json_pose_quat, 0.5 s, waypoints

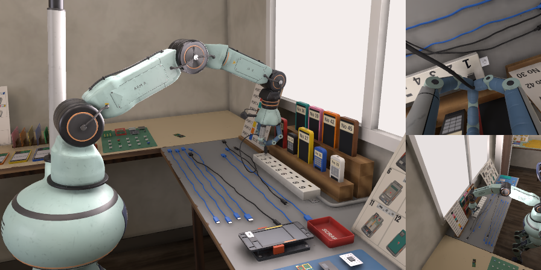R 630 102 69, -5 9 -99, 80 60 1, 0, tips 0 -7 132, 5 5 134, -8 4 131. Base. Camera -63 -1049 515, 34 89 -29, 93 -37 -4
{"arm": {"position": [0.630, 0.102, 0.069], "rotation": [0.046, -0.449, -0.892, -0.030], "gripper": 0.000, "thumb": [0.000, -0.007, 0.132], "index": [0.005, 0.005, 0.134], "middle": [-0.008, 0.004, 0.131]}, "base": [0.000, 0.000, 0.000]}

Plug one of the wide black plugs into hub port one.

{"arm": {"position": [0.634, 0.100, 0.062], "rotation": [0.046, -0.449, -0.892, -0.029], "thumb": [0.000, -0.001, 0.128], "index": [-0.004, -0.003, 0.126], "middle": [-0.003, 0.002, 0.128]}}
